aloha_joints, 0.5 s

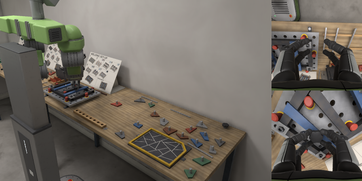R joints -56 46 5 51 135 128 146, 407 286 101, -1 0 -100, 72 70 0, 20, tips 19 -19 146, 18 17 145, -18 17 145, -18 -18 146. L joints 61 -22 89 44 57 -145 -95, 276 552 155, -1 0 -100, 2 100 0, 39, tips 18 27 146, 18 -28 146, -18 -27 146, -18 27 146. Torso joints 793. Base. Camera -623 -1245 873, 69 60 -41, 66 -75 0
[1.064, -0.388, 1.560, 0.768, 1.002, -2.527, -1.654, 0.31, 0.018, 0.027, 0.146, 0.018, -0.028, 0.146, -0.018, -0.027, 0.146, -0.018, 0.027, 0.146, -0.975, 0.808, 0.082, 0.893, 2.350, 2.230, 2.553, 0.16, 0.019, -0.019, 0.146, 0.018, 0.017, 0.145, -0.018, 0.017, 0.145, -0.018, -0.018, 0.146, 0.793, 0.000, 0.000, 0.000]

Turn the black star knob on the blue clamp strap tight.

[1.064, -0.389, 1.560, 0.769, 1.002, -2.527, -1.654, 0.30, 0.018, 0.027, 0.146, 0.018, -0.028, 0.146, -0.018, -0.027, 0.146, -0.018, 0.026, 0.146, -0.975, 0.808, 0.082, 0.893, 2.349, 2.233, 2.557, 0.31, 0.018, -0.028, 0.146, 0.018, 0.027, 0.147, -0.018, 0.026, 0.146, -0.018, -0.027, 0.147, 0.793, 0.000, 0.000, 0.000]
